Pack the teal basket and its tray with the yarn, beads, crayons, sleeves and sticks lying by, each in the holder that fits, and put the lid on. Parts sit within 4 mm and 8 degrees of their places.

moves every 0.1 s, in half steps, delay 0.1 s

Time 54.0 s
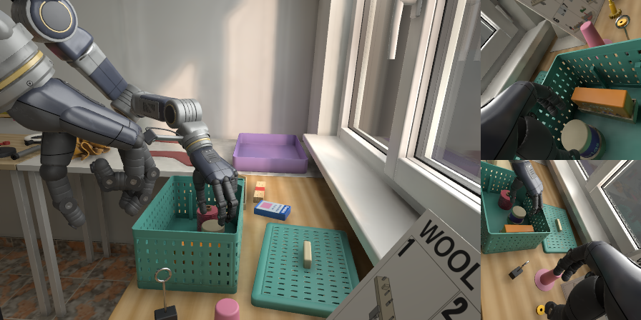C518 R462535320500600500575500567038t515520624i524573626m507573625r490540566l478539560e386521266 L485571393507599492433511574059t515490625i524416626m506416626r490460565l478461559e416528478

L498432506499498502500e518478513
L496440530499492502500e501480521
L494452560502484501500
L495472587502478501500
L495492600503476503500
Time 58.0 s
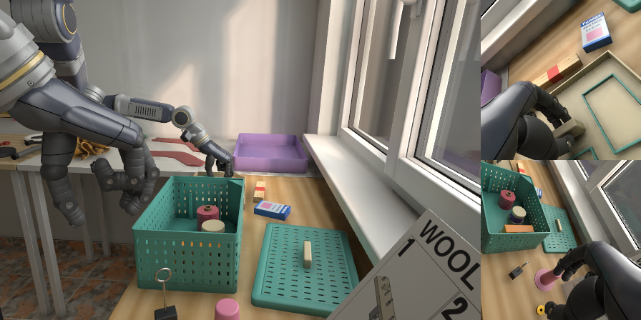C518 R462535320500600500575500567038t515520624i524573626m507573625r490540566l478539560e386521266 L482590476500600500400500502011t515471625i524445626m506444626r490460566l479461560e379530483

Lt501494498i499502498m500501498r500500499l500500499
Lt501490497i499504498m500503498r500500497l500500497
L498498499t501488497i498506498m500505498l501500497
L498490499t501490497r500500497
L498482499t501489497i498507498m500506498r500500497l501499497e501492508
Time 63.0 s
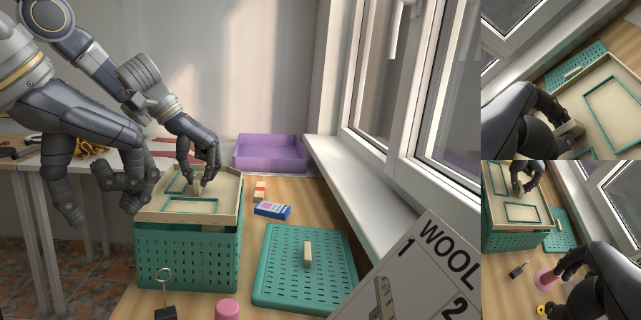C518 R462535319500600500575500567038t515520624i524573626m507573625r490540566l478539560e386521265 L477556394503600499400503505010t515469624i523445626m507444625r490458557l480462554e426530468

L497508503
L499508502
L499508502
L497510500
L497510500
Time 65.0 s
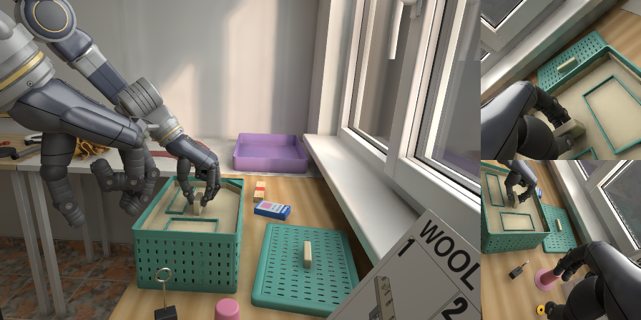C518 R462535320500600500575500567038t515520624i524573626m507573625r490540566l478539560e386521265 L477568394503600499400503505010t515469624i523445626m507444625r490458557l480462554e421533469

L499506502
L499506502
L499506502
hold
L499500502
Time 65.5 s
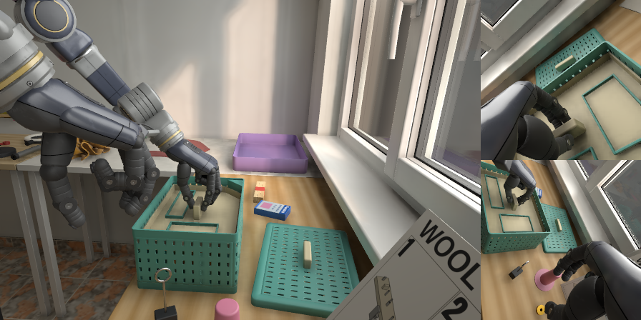C518 R462535319500600500575500567038t515520624i524573626m507573625r490540566l478539560e386521265 L478570394503600499400503505011t515470624i523444626m507444625r490458557l479462554e420533469

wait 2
Lt500494499i499503499m500503499l500500501
Lt500501500i500501500m500501500l500500501
Lt500501500i500498500m500498500l501500500
Lt500502500i500497500m500497500l501500500
Lt500503500i500496500m500496500
Lt500507500i500488500m500489500r500501502l500500501
L497498500t500515500i500482500m500482500r500500504l500500502
Lt500521500i500476500m500477500r500501503l500499504
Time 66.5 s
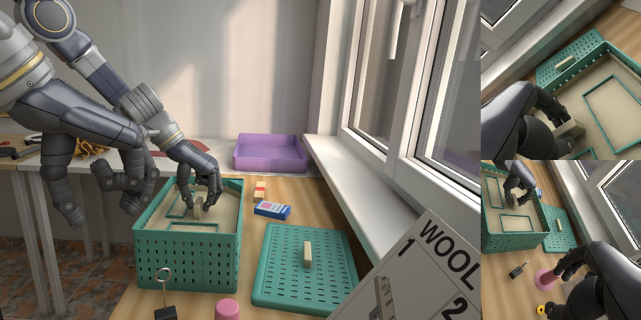C518 R462535319500600500575500567038t515520624i524573626m507573625r490540566l478539560e386521265 L477570394503600499400503505031t515478625i523432626m507432625r491459559l479462555e420533469

Lt500525500i500475500m500474500
Lt500525499i500474499m499474500r500500502l500499503
Lt500519498i500483499m499479499r500500502l500500502
Lt500509498
Li500495499r499500502
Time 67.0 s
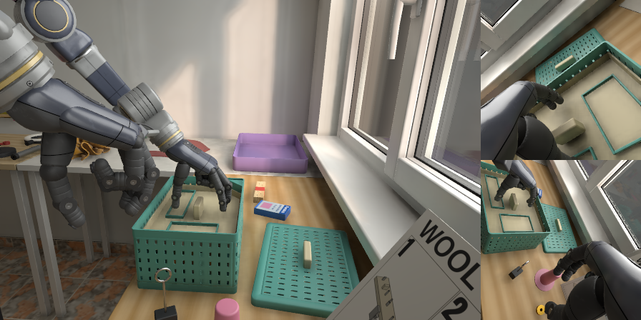C518 R462535319500600500575500567038t515520624i524573626m507573625r490540566l478539560e386521265 L477570394503600499400503505096t515510624i523399625m506398625r491459562l479461559e420533469

Lm500499500
Lt500500501r500500502
Lr500500502
hold
hold
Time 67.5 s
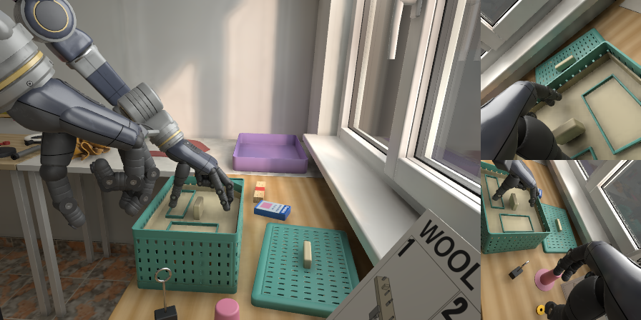C518 R462535319500600500575500567038t515520624i524573626m507573625r490540566l478539560e386521265 L477570394503600499400503505096t515511623i523395625m506396625r490459565l479461559e420533469

hold
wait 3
L499496502
L499490502
L497478500
L496464502
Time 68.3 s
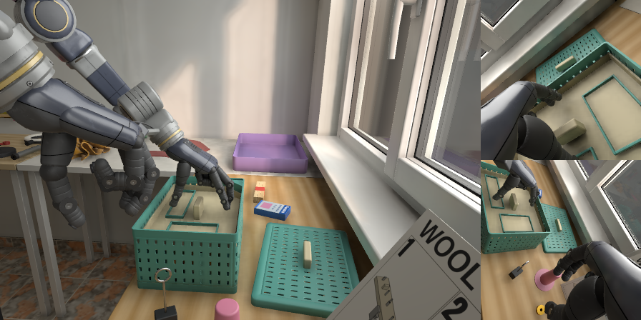C518 R462535320500600500575500567038t515520624i524573626m507573625r490540566l478539560e386521265 L477568394503600499400503505096t515511623i523395625m506396625r490459565l479461559e421533468

L510458513500502500500
L528462531502506501500
L547472552500510503500e506468536
L562484567499512502500e499464546
L569492573500514500500e494464545
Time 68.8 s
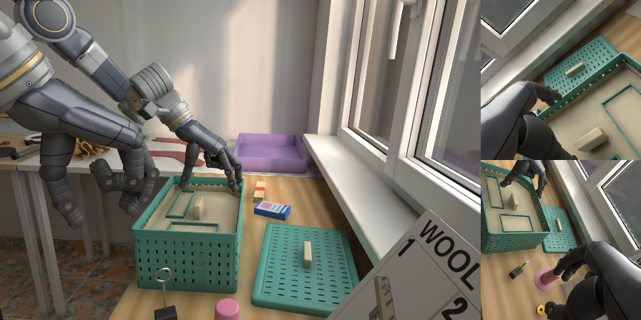C518 R462536319500600500575500567038t515520624i524573626m507573625r490540566l478539560e386521265 L487559404501600499401501512096t515511623i523395625m506396625r490459565l479461559e423527475

L571496574500514500500e494464539
L571498574500516500500
L569502573500516500500
L569508573500516500500
L568516572501516498500
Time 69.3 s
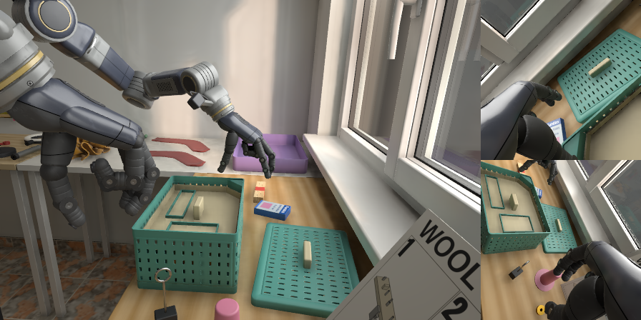C518 R462535320500600500575500567038t515520624i524573626m507573625r490540566l478539560e386521266 L505560422500600499403500525096t515511623i523395625m506396625r490459565l479461559e423518483

L565528569501516498500
L559544564500516500500
L546558551500514500500e519498490
L530570533501512498500e516508484
L513564516501508498500
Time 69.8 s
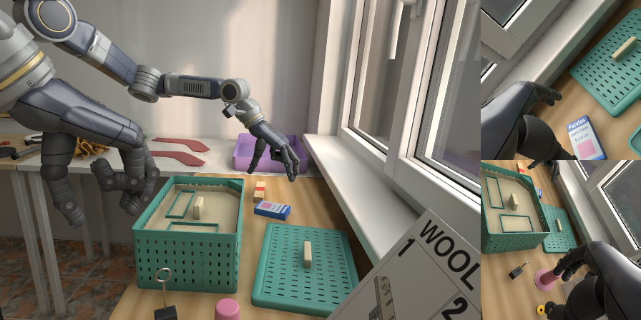C518 R462536320500600500575500567038t515520624i524573626m507573625r490540566l478539560e386521265 L521571438500600499408500538096t515511623i523395625m506396625r490459565l479461559e427516482

L503548505501504498500
L499528502
L497512500
hold
hold
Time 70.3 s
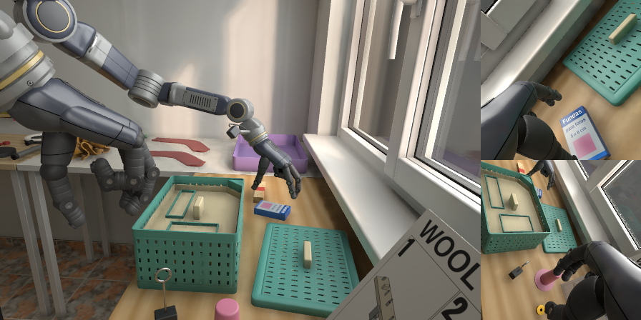C518 R462535320500600500575500567038t515520624i524573626m507573625r490540566l478539560e386521265 L522581440500600500409500541096t515511623i523395625m506396625r490459565l479461559e427519480

L498514499
L497532497
L496542499
L497544500
L497538500
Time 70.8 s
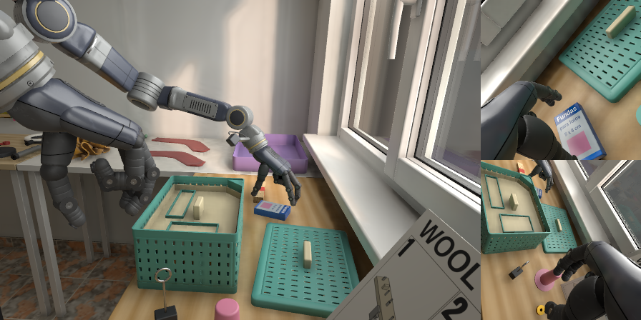C518 R462535320500600500575500567038t515520624i524573626m507573625r490540566l478539560e386521265 L522588440500600500409500541096t515511623i523395625m506396625r490459565l479461559e427522477

L497528500
L498514499
L498504499
hold
hold
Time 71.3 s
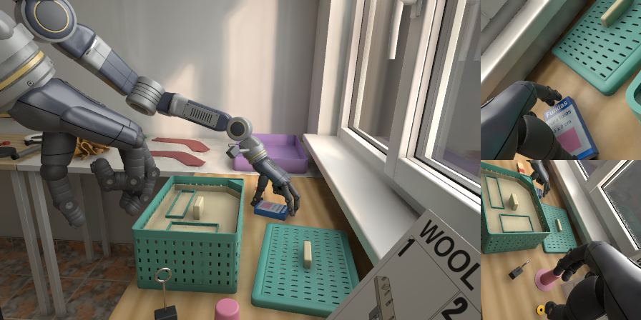C518 R462535320500600500575500567038t515520624i524573626m507573625r490540566l478539560e386521265 L522593439500600500409500541096t515511623i523395625m506396625r490459565l479461559e427523475

Lt500493501i500507501m500506500
hold
Li500506500m500506500
Lt500501501i500499500m500506500
Lt500499501i500501500m500502500
Lt500494502i500504501m500503500r500500499l500499499
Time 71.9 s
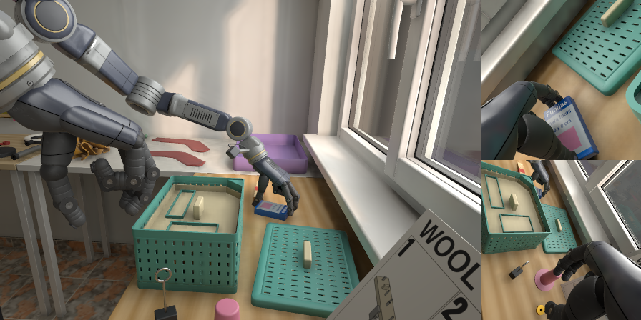C518 R462535320500600500575500567038t515520624i524573626m507573625r490540566l478539560e386521265 L522593439500600500409500541090t515507625i523402625m506403625r490459565l479461559e427523475

Lt500488502i500506501m500504500r500500497l501500497
Li500505501m500505500
L497494500t500488502i500506501m500507501r500500497l501499497
L497486500t500490502i500507501r500500497l501499497e508488506
L499476502e505484509
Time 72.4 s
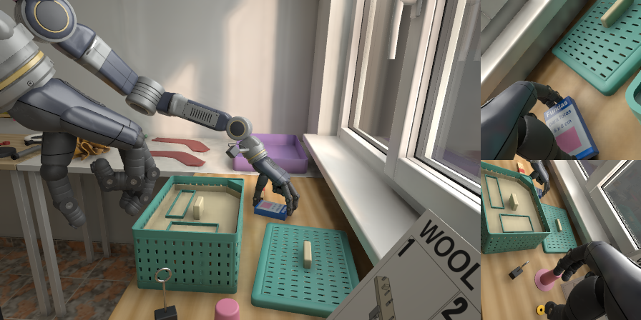C518 R462535320500600500575500567038t515520624i524573626m507573625r490540566l478539560e386521266 L522592439500600500409500541086t515504625i524403626m506403626r490459561l479460555e427522476

L499464502r500500497l500500498
L499466502t500489502m500506500l500500498
hold
L498496499r500499498l500499498
L498498499
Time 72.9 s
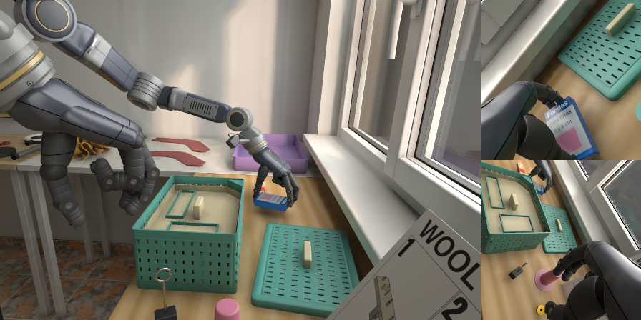C518 R462535320500600500575500567038t515520624i524573626m507573625r490540566l478539560e386521266 L522587440500600500409500541086t515505625i524404626m506404626r490459557l479459552e427520478

hold
L497486500r500499499l500499499
L497468500500498500500
L497442500500496500500
L498416499500494500500
L497402497500492500500e507462526
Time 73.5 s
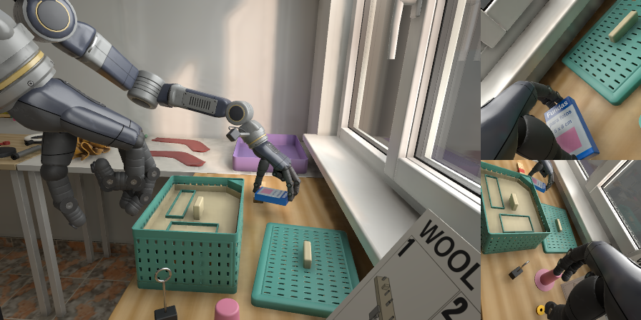C518 R462535320500600500575500567038t515520624i524573626m507573625r490540566l478539560e386521266 L522575439500600500408500538086t515505625i524404626m506404626r490458556l478458551e427517481

L494398492500492500500e510456526
L487398487500492500500e509460520
L483398480500492500500e510462516
L477404468500490500500e512466510
L467416455500490500500e516468506
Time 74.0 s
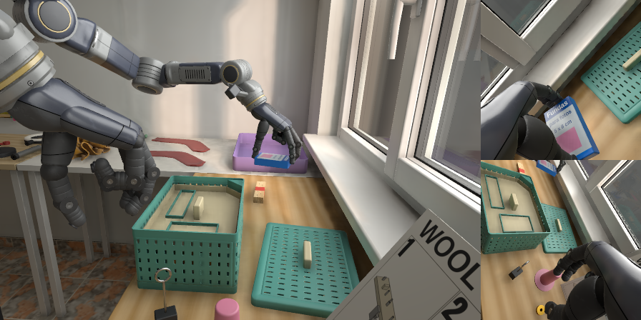C518 R462535320500600500575500567038t515520624i524573626m507573625r490540566l478539560e386521265 L519550436501600500405501532086t515505625i524404626m506404626r490458556l478458551e429507487

L456434440500490500500e516476500
L446458427501490498500e518488491
L441484420500490500500e520502483
L438508418500490500500e522514477
L441522417500490500500e523522469
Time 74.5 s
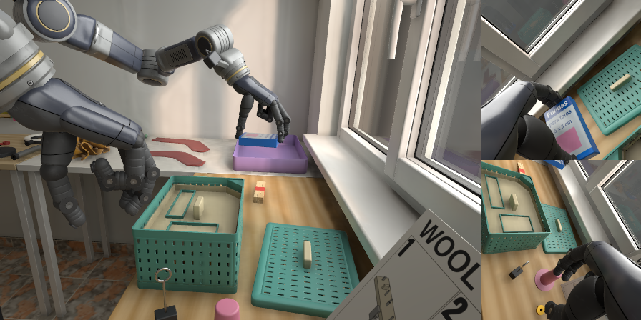C518 R462535320500600500575500567038t515520624i524573626m507573625r490540566l478539560e386521266 L506539418502600501402502522086t515505625i524404626m506404626r490458556l478458551e433505484

L443532419500490500500e524526465
L443536422500490500500e526528456
L440540422500490500500e525532451
L442540423498490499500e525532445
L442540423500492500500t501490502i499506501r499499499e525532438
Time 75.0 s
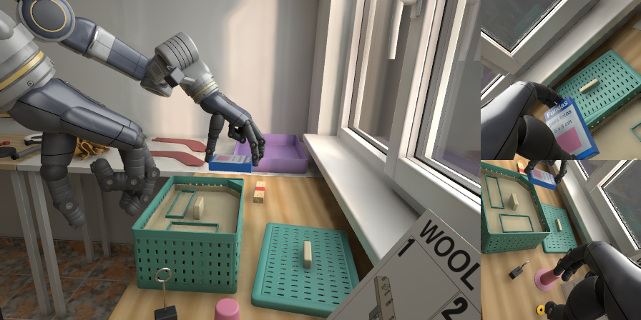C518 R462536320500600500575500567038t515520624i524573626m507573625r490540566l478539560e386521266 L490549394503600501401503512086t515505625i524404626m506404626r490458556l478458551e440513472

L443540424500492500500e524530434
L446542427500492500500e521530431
L455544439501494498500e511528439
L466544459500496500500e502524457
L481542479e495518478
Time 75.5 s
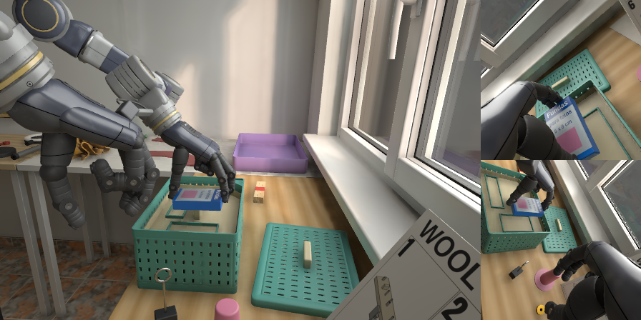C518 R462535319500600500575500567038t515520624i524573626m507573625r490540566l478539560e386521266 L478560377503600502400503506086t516505625i523404626m506404626r490457556l478458551e444521456

L491538492e492514494
L497526500
hold
Lt499490502
hold
